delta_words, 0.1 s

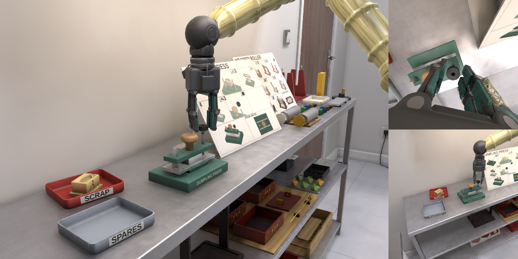R 22 238 946, 1 100 0, 96 -1 28, 36. Camera 373, 0 26 97, 100 1 0

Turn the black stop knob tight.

R down 1 ccw 28
